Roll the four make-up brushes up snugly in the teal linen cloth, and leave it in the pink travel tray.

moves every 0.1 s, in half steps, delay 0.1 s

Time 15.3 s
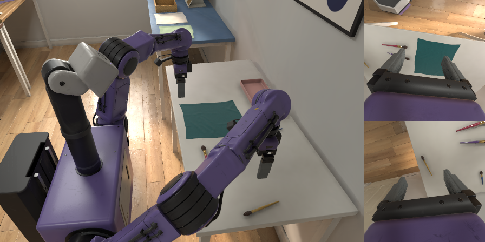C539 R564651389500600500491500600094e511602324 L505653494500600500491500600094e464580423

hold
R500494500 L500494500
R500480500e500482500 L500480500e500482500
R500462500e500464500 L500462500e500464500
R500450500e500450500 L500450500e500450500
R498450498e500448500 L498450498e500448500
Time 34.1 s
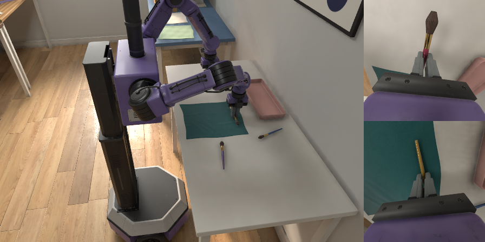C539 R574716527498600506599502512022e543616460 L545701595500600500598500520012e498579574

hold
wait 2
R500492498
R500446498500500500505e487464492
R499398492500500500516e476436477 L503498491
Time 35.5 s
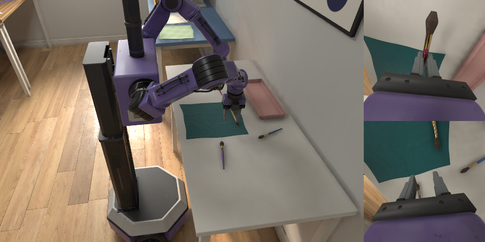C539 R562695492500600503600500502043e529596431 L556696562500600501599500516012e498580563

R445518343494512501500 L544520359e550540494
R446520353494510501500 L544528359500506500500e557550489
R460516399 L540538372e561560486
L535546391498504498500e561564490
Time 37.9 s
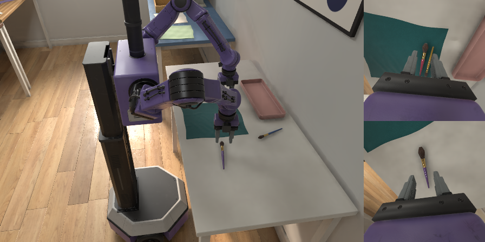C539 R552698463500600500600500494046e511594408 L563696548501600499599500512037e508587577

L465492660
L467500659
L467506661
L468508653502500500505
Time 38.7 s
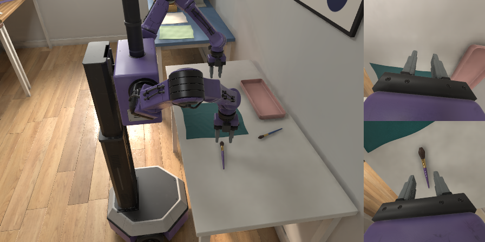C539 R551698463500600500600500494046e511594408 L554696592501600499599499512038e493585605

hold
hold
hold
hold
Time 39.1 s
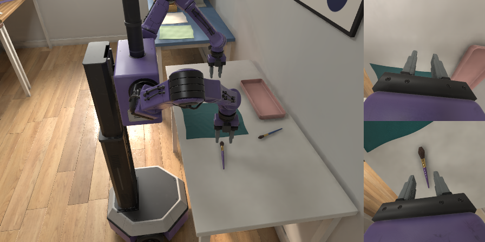C539 R551698463500600500600500494046e511594408 L554696592500600500599500512038e493585605

hold
R500526490500500500493
R499554480500498500487
R500572474
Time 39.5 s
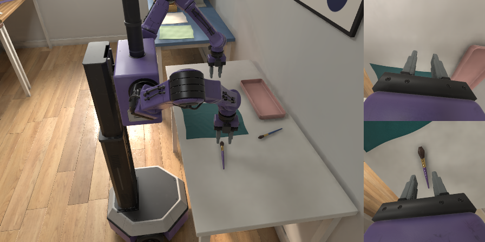C539 R551700462500600500600500494033e512594408 L554696592500600500599499512038e493585605

R500572474500500500497
R499564482
R498554490500500500497
R499538496
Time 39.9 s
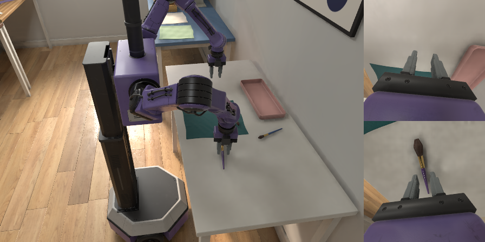C539 R551713458499600500600501494027e517599408 L554696592500600500599500512038e493585605

R500524500
R500512500
hold
hold
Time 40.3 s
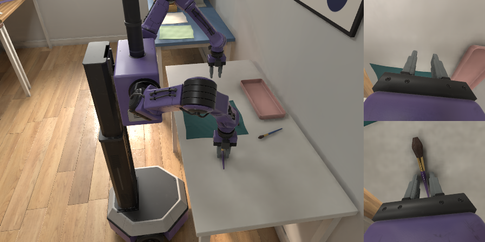C539 R551717458499600500600501495027e520602409 L554696592500600500599500512038e493585605

R500498500500500498495
hold
hold
hold
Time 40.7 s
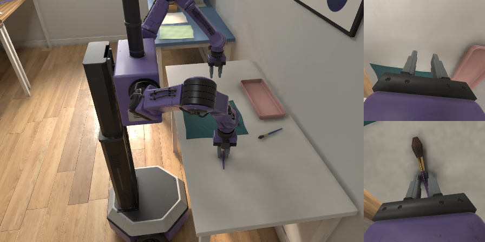C539 R551717458500600500600500495022e520601409 L554696592500600500599500512038e493585605

hold
R500500500500500500478
hold
hold
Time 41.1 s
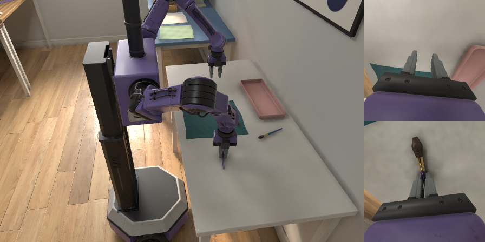C539 R551717458500600500600500495011e520601409 L554696592500600500599500512038e493585605

hold
R500484500
R500454500
R500426500
R498412500
R498424500500500502500e453472487
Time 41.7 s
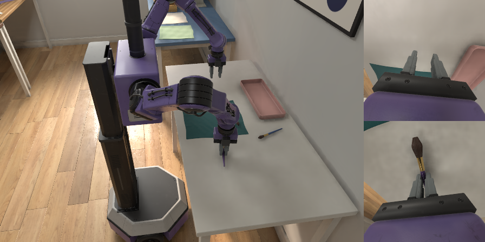C539 R552711458501600500600499495011e516599407 L554696592500600500599500512038e493585605

R498454500
hold
hold
hold
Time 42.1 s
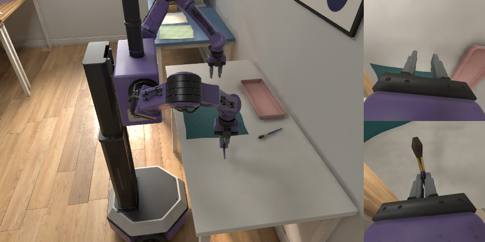C539 R551701458500600500600500495011e510595405 L554696592500600500599499512038e493585605

hold
R508488551500496500500
R517478605500494500500
R524470648500490500500
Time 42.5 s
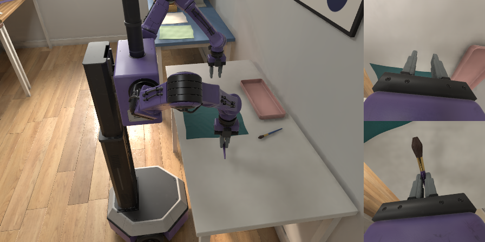C539 R552700459500600500600500495011e511595406 L554696592501600500599499512038e493585605

R524472662502490500500e575488612
R524482664502488500500 Le500504510
R522494663504488499500
R522512663504488499500
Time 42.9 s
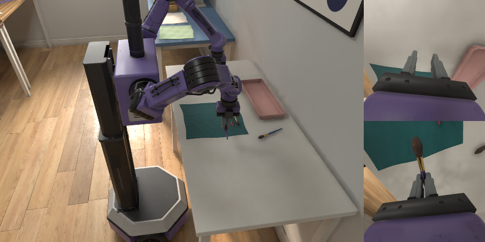C539 R556696485500600499600500501011e524593425 L554696593500600500599500512038e493585606

R522524661504490499500
R523538654502490500500
R520546641502490500500e538552624
R514558601
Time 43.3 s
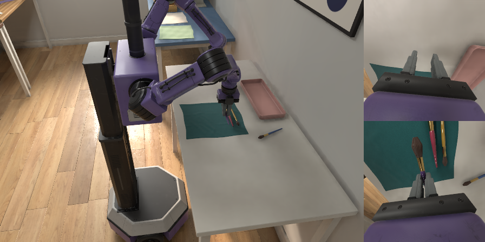C539 R560699512499600499600501507011e534598447 L554696592501600500599499512038e493585606

R507568558
R503572522
R503566506
R502548500
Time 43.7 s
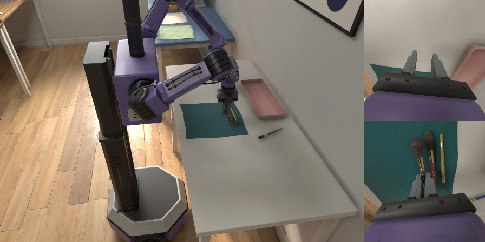C539 R561710525499600499599501510011e539607461 L554696593501600500599499512038e492585606

R500528500502500498514
R500512500502500498506
hold
R500500498500500500500
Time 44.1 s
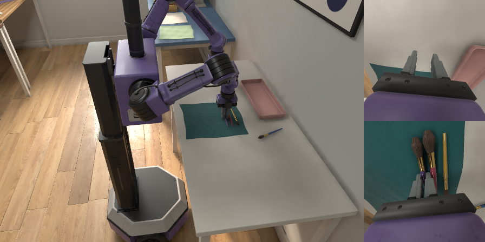C539 R561716525500600500599500511011e540611462 L554696592500600500599500512038e492585606

hold
hold
hold
hold
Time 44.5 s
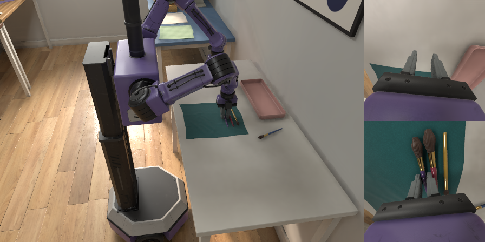C539 R561717525500600500599500511017e540611462 L554696592500600500599500512038e492585607

R500490500
R500446500
R506400497500504500515
R535394480500524500500e477448467
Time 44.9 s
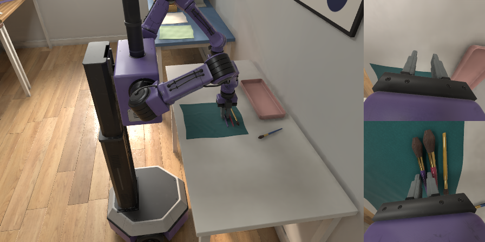C539 R562714525500600500599500511017e540609461 L554696592500600500599500512038e492585607

R569420463500548500514
R606448443500568500500
R627462433500576502505
R636474426500578502500
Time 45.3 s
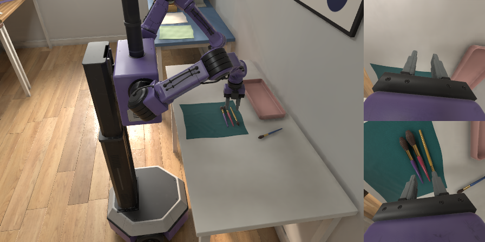C539 R571699520501600500599499488039e537603455 L554696592501600500599499512038e492585607

R636484426500578500500
R634496426498578498500
R634508428498578498500
R634516428498578498500
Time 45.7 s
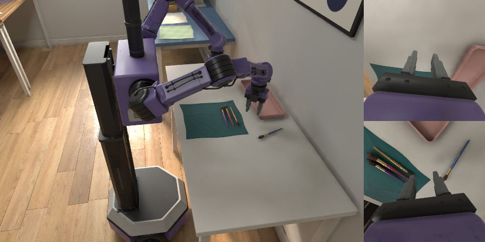C539 R594695508500600501583501445044e540608453 L554696592501600500599499512038e492585607

R627520433500574500505
R589514451500552498500
R545508477500526498497
hold
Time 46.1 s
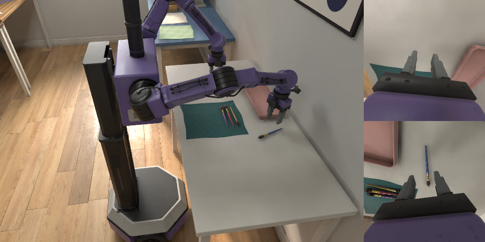C539 R616698496499600500553501415049e544622458 L554696592500600500599499512038e492585606

R500500500
hold
hold
hold
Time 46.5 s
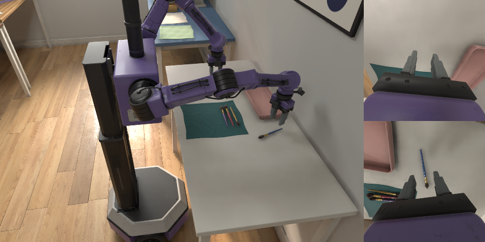C539 R617698496500600500550500413046e545623458 L554696592501600500599499512038e492585606

hold
hold
R491526495500502500493
R482554491500504500487e502502486
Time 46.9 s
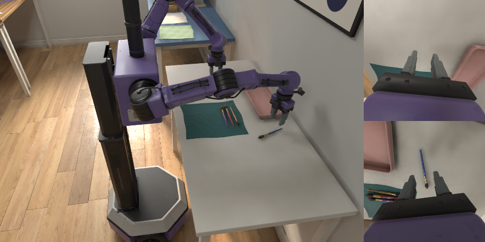C539 R617698496500600500550500413044e545623458 L554696592500600500599500512038e492585607

R476572490500504500500e503506483
R476572490500504500497e503510483
R483564493e504518489
R489556496500502500497e504522497
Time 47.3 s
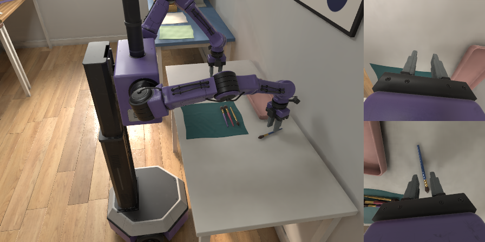C539 R614710494500600500548500412030e545624456 L554696592500600500599500512038e493585607

R496540499
R500524500
R500510500
hold
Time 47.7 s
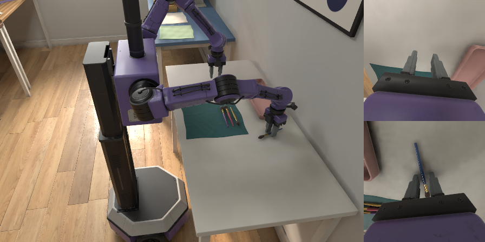C539 R613716493500600500547500412027e546627456 L554696592500600500599500512038e492585606

hold
R500500500500500500495
hold
hold
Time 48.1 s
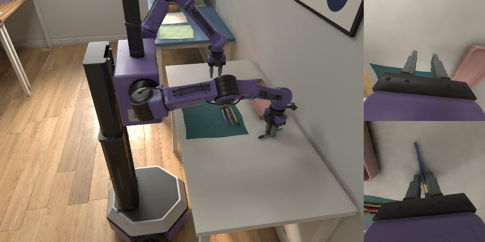C539 R613717493500600500547500412022e546628456 L554696592500600500599500512038e492585606

hold
R500500500500500500478
hold
hold
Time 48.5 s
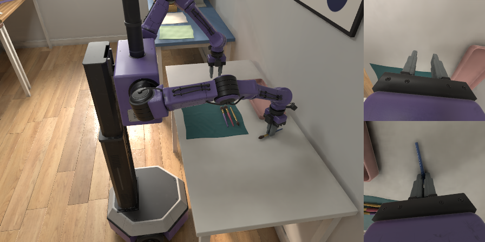C539 R613717494500600500547500412009e546628456 L554696592500600500599500512038e492585607

hold
R500494500
R500468500
R500438500
R498416500
R498412500
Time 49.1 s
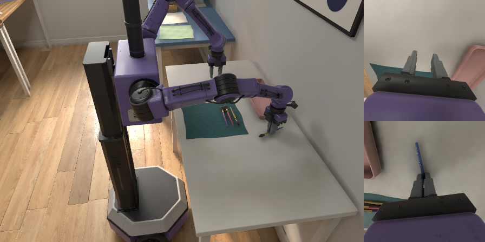C539 R613713494500600500547500412009e545625455 L554696592500600500599500512038e492585607

R498438500
R500468500
hold
R502498500
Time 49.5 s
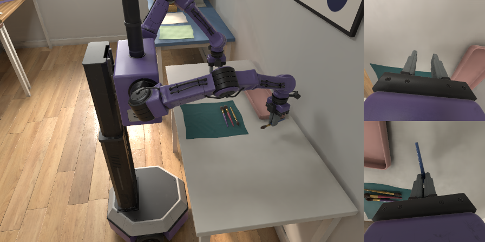C539 R613701494500600500547500412009e544619454 L554696592500600500599499512038e492585607

hold
hold
R453490524500474500500 L536496474
R409478549500446500500 L574494446
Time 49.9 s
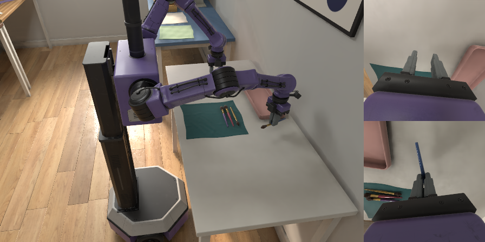C539 R613701494500600500547500412009e544619454 L554696592500600500599500512038e492585607

R371470569500426500500e466416477 L603494423
R362472573500420500500e465424485 L608496416
R360482573500418502500e469440495 L610502418
R360494573500418502500e476456502 L608512418
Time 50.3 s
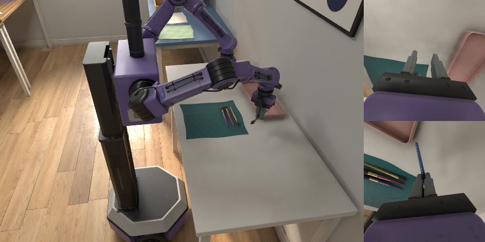C539 R595697503501600500575499434009e539607451 L568695582500600500599500512038e504590599

R360512575500418502500e484470513 L608524418
R362526573500420502500e490482524 L608532418
R367538570500422502500 L609538420
R382546561500428502500 L601538425
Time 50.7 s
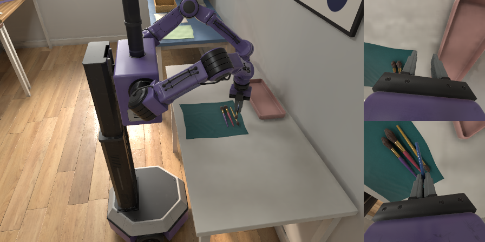C539 R571698516501600500597499477009e536600452 L587698568499600500599501512038e518601588

R416560544500450502500 L570528446
R453570524 L538516470
R481570509
R494562503
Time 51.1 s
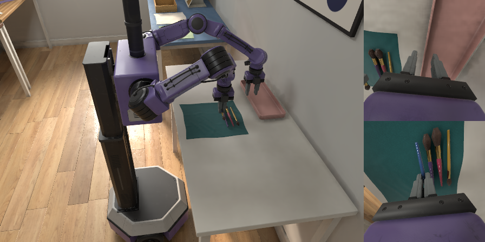C539 R556707524500600500600500510009e537603459 L600703558500600500599500512038e526615579

R498544500
R500526500500500500515
R500512500500500500506
hold
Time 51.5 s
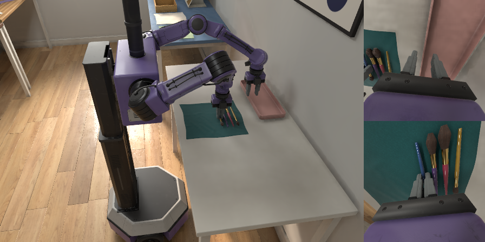C539 R555716524500600500599500510010e539608461 L601703558500600500599500512038e526615578

hold
hold
hold
R500490500
R500446500
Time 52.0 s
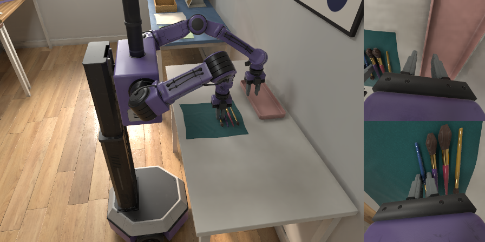C539 R555717524500600500599500510015e539608461 L601703558500600500599500512038e526615578

R504402497500500500512e473446472
R524398488
R553422475500500500506
R593450459
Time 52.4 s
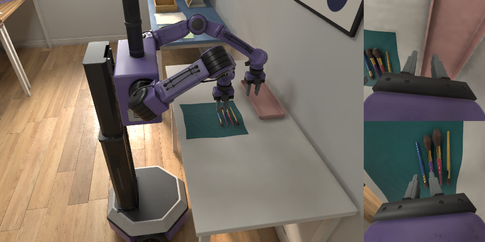C539 R557703523500600500599500510033e536602457 L601703558501600500599499512038e526615578

R623462446500500500503
R634476440
R630488441500498500500
R625508444e522542500
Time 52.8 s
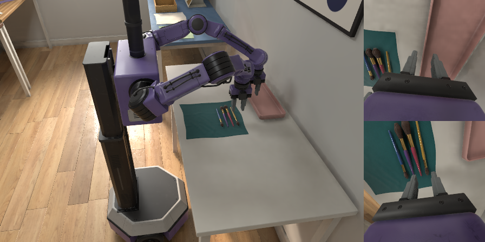C539 R577696515500600501599500510036e537603451 L601703558500600500599500512038e526615578

R625524446
R625538446
R619540449500500498505
R583530462
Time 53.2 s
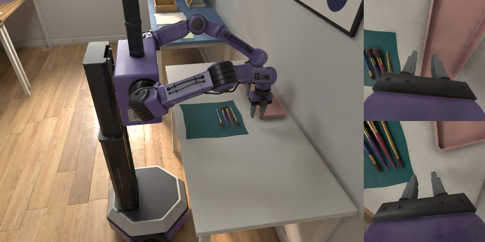C539 R599700505499600501599501511038e542612452 L601703558501600500599499512038e526615578

R542516481500500498497
hold
R500500500
hold
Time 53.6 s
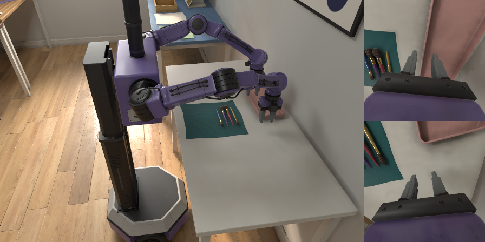C539 R606703502499600501599501511038e544619454 L601703558501600500599499512038e526615578

hold
hold
hold
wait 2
B499500500
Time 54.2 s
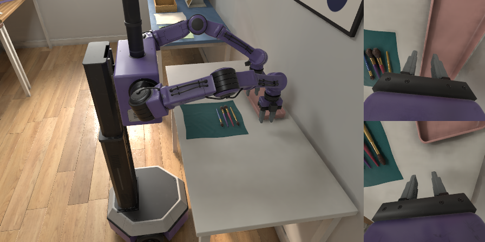C539 R606703502500600500599500511038e544619454 L601703558500600500599500512038e526615578

B490500500
B475500500
B461500500
B455500500
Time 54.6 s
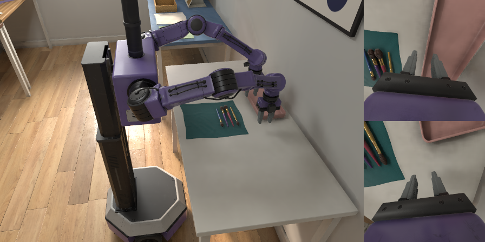C539 R603704501499600500599501511038e539619453 L598704558500600500599500512038e522615578

B458500500
B470500500
B486500500
hold
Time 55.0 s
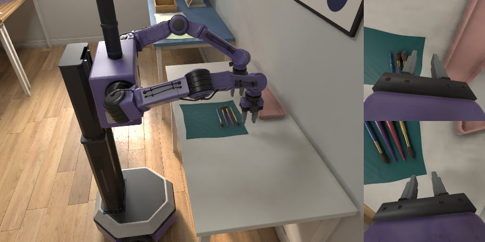C539 R584702499501600501599499511038e523619451 L578702555501600500599499512038e505615576

hold
hold
hold
hold
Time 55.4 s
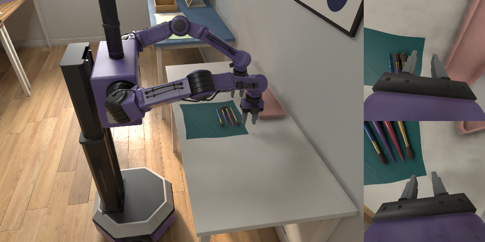C539 R585704499500600500599500511038e522619451 L580704555500600500599500512038e504615576

hold
hold
hold
hold
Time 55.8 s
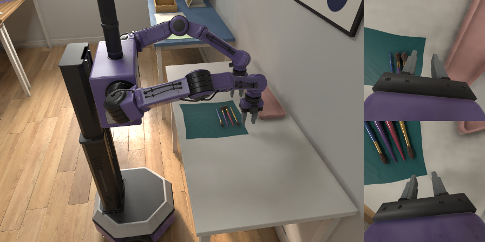C539 R585703499500600500599500511038e522619451 L579703555500600500599500512038e504615576

hold
hold
R500504500 L500504500
R498524502 L496524503
